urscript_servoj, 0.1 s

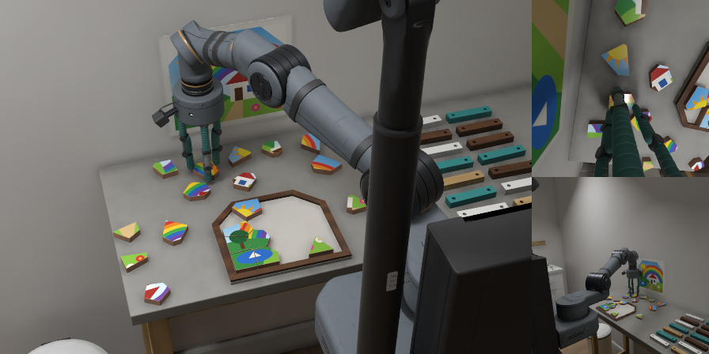R joints -7 -21 66 41 -25 86 34, 663 263 804, 0 0 -100, -51 -86 0, 48. Torso joints 674. Base. Camera -728 488 1947, 74 -19 -64, -27 -96 -2
servoj([-0.1276, -0.3698, 1.1540, 0.7192, -0.4402, 1.5093, 0.5905])
rq_move(159)
set_torso([0.674])
set_base([0.000, 0.000, 0.0000])

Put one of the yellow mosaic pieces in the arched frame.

servoj([-0.1309, -0.3656, 1.1457, 0.7180, -0.4446, 1.5207, 0.5852])
rq_move(178)
